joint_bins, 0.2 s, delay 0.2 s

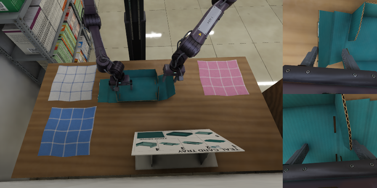R joints 15 6 -18 71 -55 -78 -108, 461 -106 15, 0 0 -100, -2 -100 0, 110. L joints 59 43 -85 86 -67 -16 -54, 465 189 90, 1 -12 -99, -2 -99 12, 61. Torso joints 877. Base. Camera 964 12 871, -47 0 -88, 5 100 -2

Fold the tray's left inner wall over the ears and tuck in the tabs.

128 128 128 128 128 128 128 255 128 127 128 128 128 128 128 140 128 128 128 128
